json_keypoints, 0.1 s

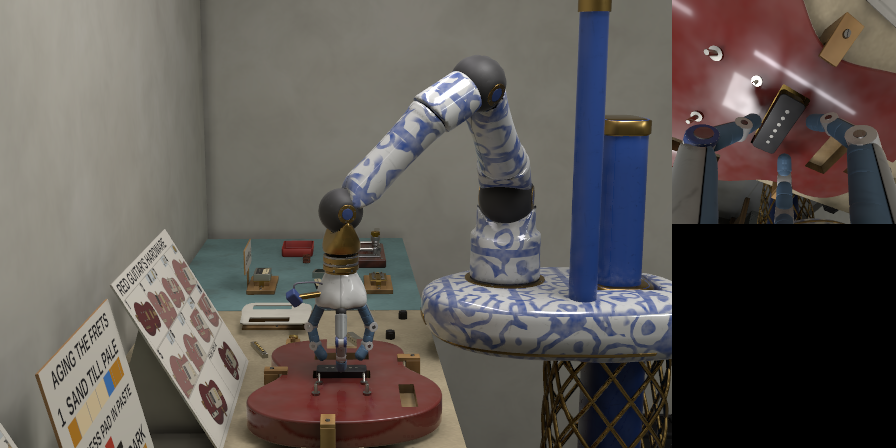R 391 323 80, 0 -1 -100, 0 -100 1, 58, tips 0 -37 146, 32 18 146, -31 19 146. Base. Camera 387 1869 600, 1 -98 -19, -100 -1 -1
{"arm": {"points": [390.4, 323.5, 199.7, 391.0, 361.5, 79.5, 390.8, 283.9, 80.0], "thumb": [0.0, -37.3, 146.3], "index": [31.6, 18.5, 146.3], "middle": [-31.4, 18.8, 146.2]}, "base": [0.0, 0.0, 0.000]}

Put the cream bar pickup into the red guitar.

{"arm": {"points": [390.5, 323.8, 208.5, 391.0, 361.6, 88.2, 390.9, 284.2, 88.8], "thumb": [0.0, -38.0, 146.8], "index": [31.8, 18.4, 146.3], "middle": [-31.1, 18.6, 146.2]}, "base": [0.0, 0.1, 0.000]}
